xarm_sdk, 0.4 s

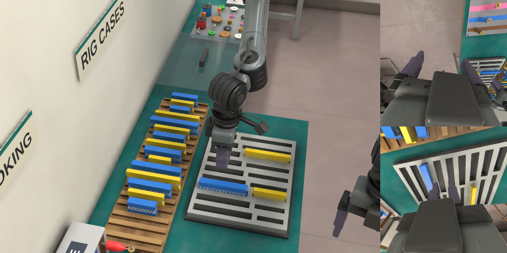R 253 -160 88, 0 0 -100, -96 -27 0, 24. L 448 209 228, 0 0 -100, 0 -100 0, 94. Base. Camera 1081 187 953, -67 -36 -65, -48 88 1
right.set_servo_cartesian([253.2, -159.6, 87.7, 179.9, 0.1, -74.5])
right.set_gripper_position(217)
left.set_servo_cartesian([448.5, 208.8, 228.0, -180.0, 0.0, 0.0])
left.set_gripper_position(850)
base.move(0.0, 0.0, 0.0)

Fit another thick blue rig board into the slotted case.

right.set_servo_cartesian([335.4, -212.8, 88.5, 180.0, 0.1, -74.5])
base.move(0.2, -0.1, 0.0)
